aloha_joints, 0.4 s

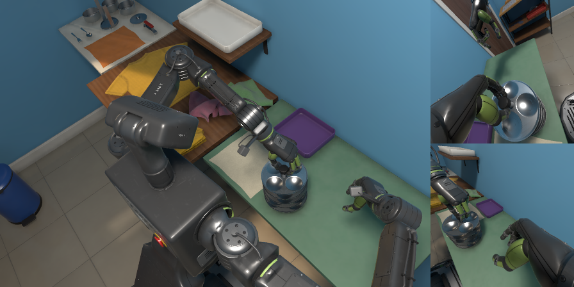R joints 87 90 -89 114 121 -52 -2, 383 -292 226, -22 45 -86, 90 43 0, 23, tips 15 20 124, 15 74 126, 6 43 74, -10 40 66, -21 39 59. L joints 101 21 -106 116 75 -43 33, 370 -68 181, -1 2 -100, -35 94 2, 24, tips 15 -27 124, 23 -66 125, 6 -65 125, -10 -43 55, -22 -42 51. Torso joints 441. Base. Camera -121 -529 1182, 32 55 -77, 72 -67 -18
[1.766, 0.375, -1.845, 2.019, 1.314, -0.751, 0.577, 0.25, 0.015, -0.027, 0.124, 0.023, -0.066, 0.125, 0.006, -0.065, 0.125, -0.010, -0.043, 0.055, -0.022, -0.042, 0.051, 1.518, 1.572, -1.555, 1.993, 2.108, -0.910, -0.042, 0.24, 0.015, 0.020, 0.124, 0.015, 0.074, 0.126, 0.006, 0.043, 0.074, -0.010, 0.040, 0.066, -0.021, 0.039, 0.059, 0.441, 0.000, 0.000, 0.000]

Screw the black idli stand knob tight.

[1.570, 0.322, -1.646, 1.686, 2.001, -1.015, -0.773, 0.09, 0.017, -0.051, 0.116, 0.022, -0.054, 0.122, 0.006, -0.053, 0.121, -0.010, -0.044, 0.055, -0.021, -0.042, 0.051, 1.518, 1.572, -1.554, 1.993, 2.108, -0.911, -0.042, 0.24, 0.015, 0.020, 0.124, 0.015, 0.074, 0.126, 0.006, 0.043, 0.073, -0.010, 0.040, 0.066, -0.021, 0.040, 0.058, 0.441, 0.000, 0.000, 0.000]
